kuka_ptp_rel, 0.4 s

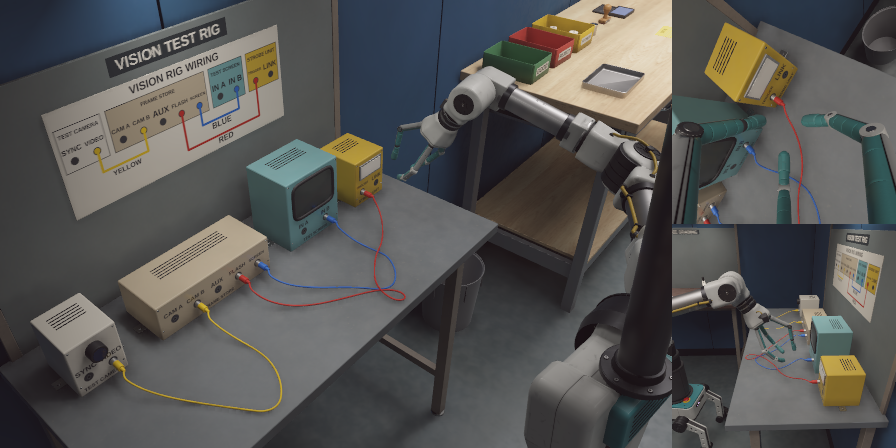R joints 95 59 -73 74 -99 70 6, 768 -386 173, 57 7 -82, -81 -11 -57, 50, tips 0 -31 199, 27 15 199, -27 16 199. Torso joints 279. Base. Camera -141 605 1010, 61 -51 -60, -66 -75 -2

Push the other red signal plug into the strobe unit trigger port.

END
